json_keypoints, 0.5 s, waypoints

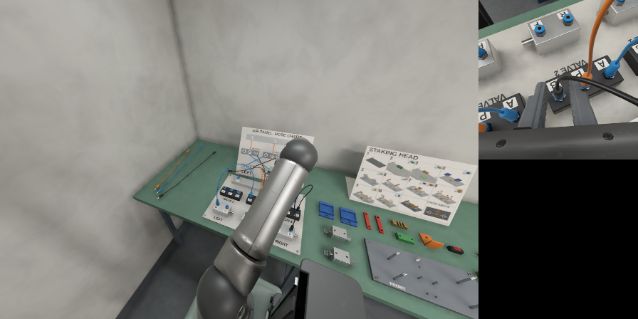R 35 -463 98, 25 68 -69, 95 -33 2, 24. Base. Head -67 39. Camera -34 71 729, 31 -71 -63, -92 -40 0
{"arm": {"points": [5.5, -544.9, 180.6, 14.4, -456.0, 97.5, 55.8, -470.3, 98.3]}, "base": [0.0, 0.0, 0.000], "head": [-1.161, 0.680]}

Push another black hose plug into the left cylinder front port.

{"arm": {"points": [8.0, -642.7, 290.4, 34.4, -572.5, 194.2, 69.1, -599.2, 194.2]}}
